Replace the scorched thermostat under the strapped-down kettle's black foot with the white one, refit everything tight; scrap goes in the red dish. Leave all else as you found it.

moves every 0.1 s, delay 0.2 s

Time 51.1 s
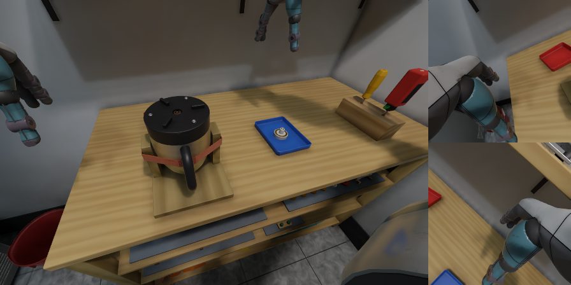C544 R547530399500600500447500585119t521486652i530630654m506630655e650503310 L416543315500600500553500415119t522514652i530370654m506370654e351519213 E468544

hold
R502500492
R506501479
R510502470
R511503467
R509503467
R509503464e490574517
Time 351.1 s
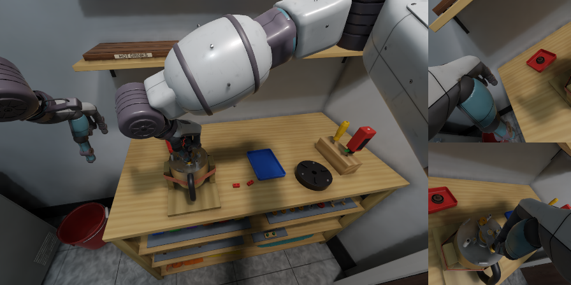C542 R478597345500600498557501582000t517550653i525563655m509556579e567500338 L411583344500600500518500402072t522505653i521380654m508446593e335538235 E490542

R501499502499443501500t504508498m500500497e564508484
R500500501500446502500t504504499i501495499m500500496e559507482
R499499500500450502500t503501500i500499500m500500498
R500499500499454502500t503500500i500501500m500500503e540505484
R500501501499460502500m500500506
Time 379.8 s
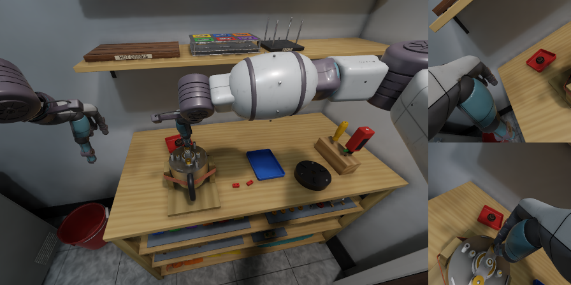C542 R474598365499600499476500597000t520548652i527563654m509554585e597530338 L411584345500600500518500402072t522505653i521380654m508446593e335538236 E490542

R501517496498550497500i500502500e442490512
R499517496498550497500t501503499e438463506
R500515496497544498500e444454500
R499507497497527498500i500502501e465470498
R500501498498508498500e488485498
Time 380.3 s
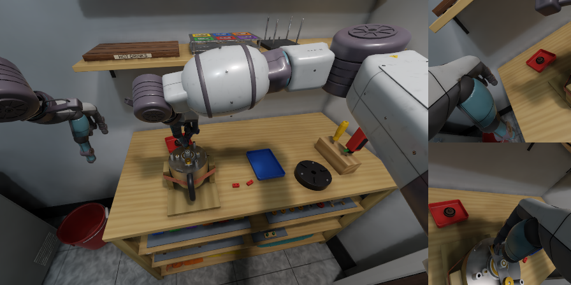C542 R475598364498600501561501579000t520548652i527563654m509554585e571522344 L411583344500600500518500402072t522505653i521380654m508446593e335538235 E490542

R500497499498495499500
R501496499498485499500t501506498i500496498m500500499
R501496499499470500500m500500497
R501498500500457500500t501505499i500497499m500500496e537491493
R501500501500451500500t501501500i500500501m500501497
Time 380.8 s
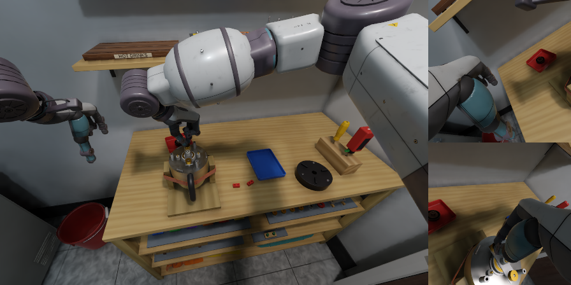C542 R475597363499600499571501570000t520549652i527565655m509554585e565511341 L411583344500600500518500402072t522505653i521380654m508446593e335538234 E490542

R501500501499450501500m500501500e551498489
R500501501499449501500i500499500m500500502e554501487
R500500501499449501500m500499503
R500501500499450502500e547510486
R500501500499453502500i500499499
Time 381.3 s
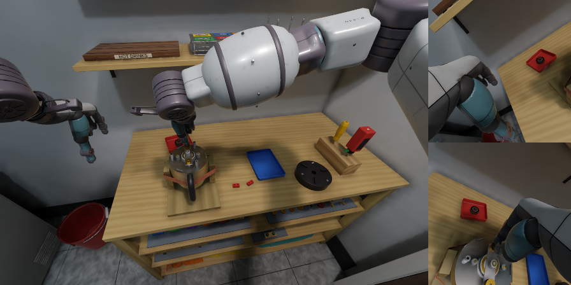C542 R475597363502600498496502600000t520550652i526566656m509555583e586509338 L411583344500600500518500402072t522505653i521380654m508446593e335538235 E490542

R500500501499458502500m500500501e531506489
R500499502499462502500
R499500501499465502500i500498500
R499500501499467502500t501502500e510507497
R500501501499469501500
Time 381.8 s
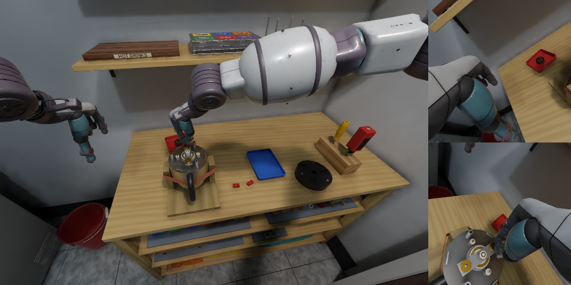C542 R475596363503600499426503567000t520550652i526566655m509554585e603511332 L411583344500600500518500402072t522505653i521380654m508446593e335538235 E490542

R500501501499471501500i500498499e503522503
R499508500499481501500e505532504
R500514501i500498499e501527504
R500515500499503500500e500512502
R501514500499510500500e500500500
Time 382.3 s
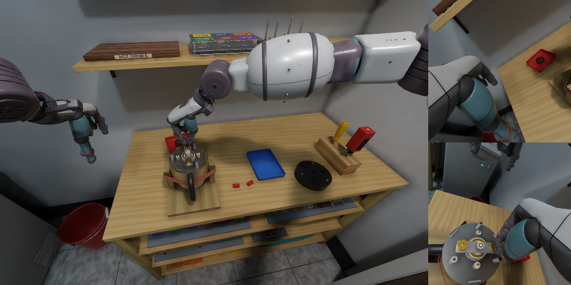C542 R474598364502600500402502522000t520550652i526566655m509554585e607521332 L411583344500600500518500402072t522505653i521380654m508446593e335538235 E490542

R502515500499519499500t501504499i500498499e500500500
R503515500499527499500t502508498i501496499m500500498e501502500
R503515500499531499500i501492497m500500497
R503515500499534498500m500500496
R503515499500537498500t502508498i500491497m500500497
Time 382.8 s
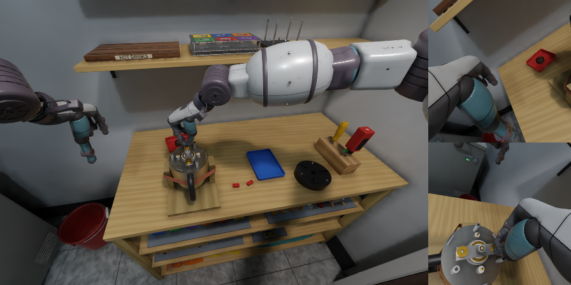C542 R474599365501600499410501544000t519549653i526564654m509554585e607522333 L411583345500600500518500402072t522505653i521380654m508446593e335538236 E490542

R503515498500540498500m500501497e479503510
R503515498499544498500e470500513
R502515499499549498500t503509498i501490497m500501498e459502517
R502515498500551498500e450504518
R502515497500551498500e448506517
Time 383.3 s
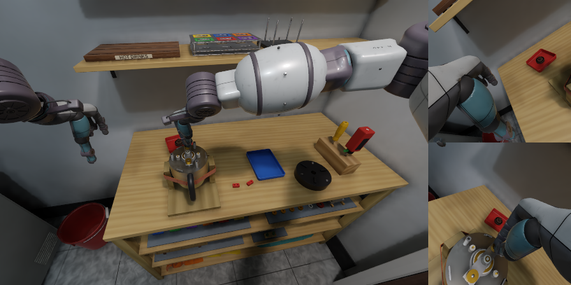C542 R474599365500600498457501590000t519549653i525563655m509555580e600521336 L411583345500600500518500402072t522505653i521380654m508446593e335538236 E490542

R501514498499551498500e445507515
R501514497499551497500e444505513
R500514497499551497500e441482507
R499512497499547497500e443462500
R499505497500529498500e460465496
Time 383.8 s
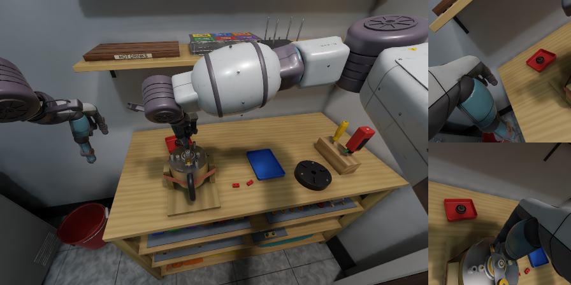C542 R475599364498600499544502590000t518550653i525563655m509556579e576521343 L411583344500600500518500402072t522505653i521380654m508446593e335538235 E490542

R500498498
R500495499499497499500
R500493499499487499500
R500494500500469500500t503507498i501491497e522490495
R500498500500453501500t503503500i500501500m500499505e542496494
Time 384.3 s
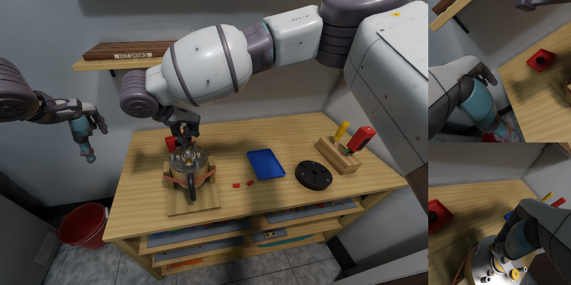C542 R475598363499600499576502565000t519550653i525564655m509556579e562508341 L411583344500600500518500402072t522505653i521380654m508446593e335538234 E490542

R501500501500445501500m500499508
R502501502500444501500t503502500m500499510
R502501502499445501500m500500508e559508487
R500500501499447502500m500500505e555509486
R499499501500451502500m500500503e547508486
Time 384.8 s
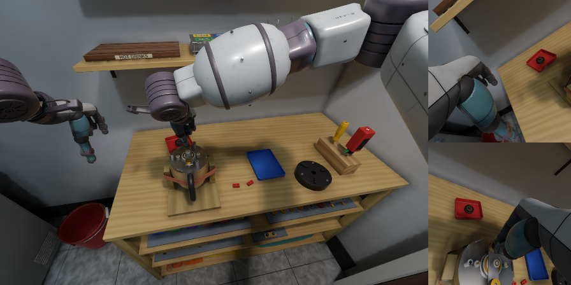C542 R475597363502600498508502600000t519548654i525563655m509554586e582508338 L411583344500600500518500402072t522505653i521380654m508446593e335538235 E490542

R500500500499455502500m500500502
R500500501499459502500i500502500e527506491
R500501502499464502500t502502499m500500501
R500500502499467502500
R499499501499469502500i500503501e509508498
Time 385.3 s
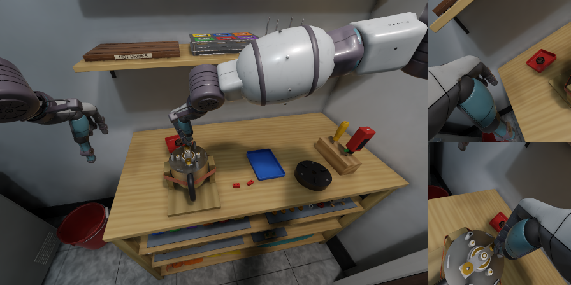C542 R475597363504600499430503571000t519548654i525563655m509554592e602511332 L411583344500600500518500402072t522505653i521380654m508446593e335538235 E490542

R499500501499470502500i500503501
R499500500499470501500t502503499e504533505
R499501500498470500500t502505499i500498499m500500499e502550508
R500502501498472500500t502507498i500495498m500500497
R500501501499481501500t502504499i500498499m500500496e496528505
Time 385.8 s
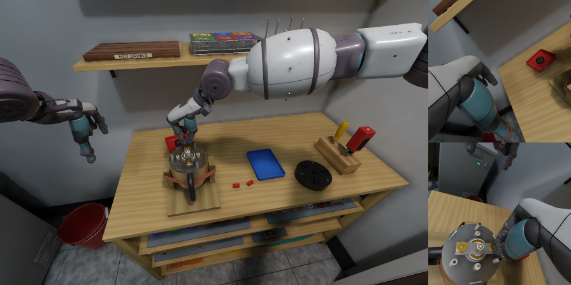C542 R474596364503600501403502522000t520548653i526565655m509554593e606518332 L411583344500600500518500402072t522505653i521380654m508446593e335538235 E490542

Rt502502499i500502500m500500498
R500500499499499500500m500500501
Rm500500502
Rt501504499
Ri500502500
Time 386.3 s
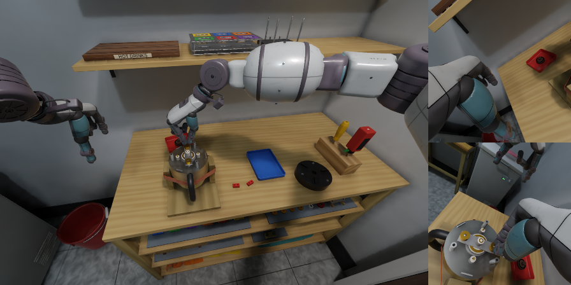C542 R474596364502600500400502495000t520547653i526563654m509554590e606530334 L411583344500600500518500402072t522505653i521380654m508446593e335538235 E490542

hold
Rm500500499
Rt501503499
Ri500503500
hold
hold
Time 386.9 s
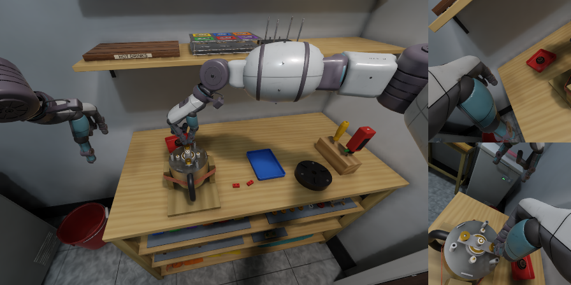C542 R474596364502600500400502495000t520547653i526562654m509554590e606530334 L411583344500600500518500402072t522505653i521380654m508446593e335538235 E490542

hold
R500501500500506500500
R500502500500511500500m500500499
R500508499500509500500
R500514499501505500500
R500515500500506500500
R501514501500510500500t502507498i501496498m500500499e501496499
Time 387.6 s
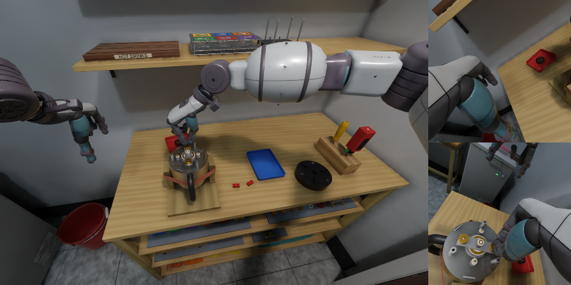C542 R474598364502600500400502506000t520547653i526562654m509554589e607529334 L411583344500600500518500402072t522505653i521380654m508446593e335538235 E490542

R501514501500519500500t502509498i501494498m500500496
R502514501500527499500t503510498i501493498e503494498
R502514500499531500500m500500496e504511499
R502514500499533500500i500493497m500500496e502521501
R503514500500535500500t503508498i500494497
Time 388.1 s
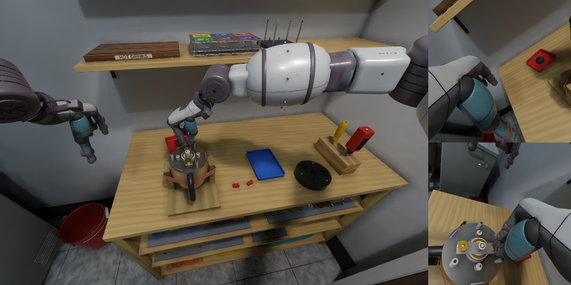C542 R474599364502600500405502532000t518547653i527562654m509554586e607525334 L411583345500600500518500402072t522505653i521380654m508446593e335538236 E490542

R502515500500537499500t503509498i500492497m500500496
R502515499500541499500i501492497
R502515499499545499500t503509498i501490497m500501497e471505513
R502515499499549499500e461502516
R501515499499552498500e450504519
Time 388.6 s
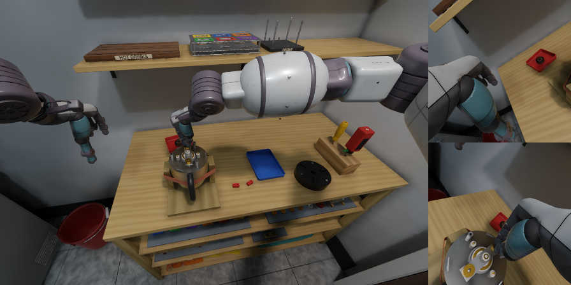C542 R474599364500600499443501582000t518549653i526564655m509554581e604530336 L411584345500600500518500402072t522505653i521380654m508446593e335538236 E490542

R501515498499554497500e444508519
R501515498499555497500e441503516
R500515497499554497500e438479511
R500515497499554497500e436457505
R499510497499543497500e446458500
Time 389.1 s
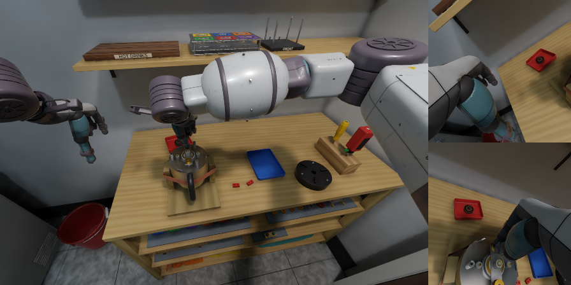C542 R475599364498600499531502595000t518550653i526563655m509555579e582529343 L411583344500600500518500402072t522505653i521380654m508446593e335538235 E490542

R499502498499522498500e472475498
R500497499499504498500
R501494499499493499500
R500493499499480500500e514489496
R500496499500463500500t503501500i499502500m500500503e530489494
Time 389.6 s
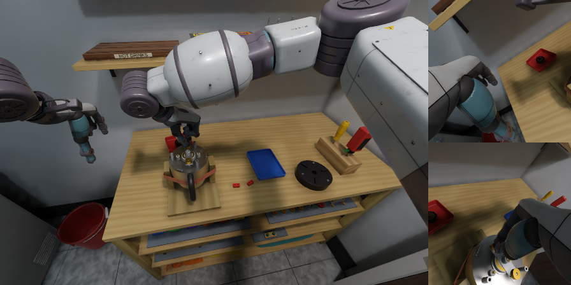C542 R475598363499600499577501563000t519550653i526564655m509555579e564513342 L411583344500600500518500402072t522505653i521380654m508446593e335538235 E490542

R500499500500451500500m500499507e542491492
R501502501499447500500m500499510
R501499502500446501500m500499509e556498488
R502501501500446501500m500500506
R501500501500448502500e553506485
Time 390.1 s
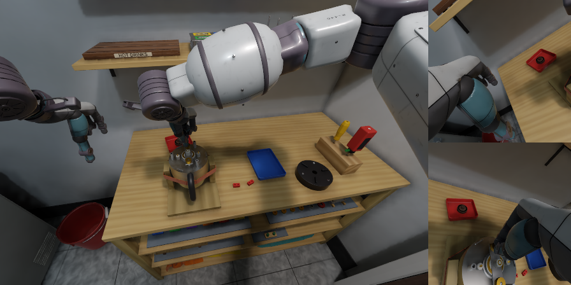C542 R475595363501600498523502597000t519548654i526563655m509554585e579508339 L411582344500600500518500402072t522505653i521380654m508446593e335538235 E490542

R500501500499451502500m500500502
R500500501499454502500
R500500501499460502500m500500501e526504490
R500500502499465501500
R499500501499467501500i500503501
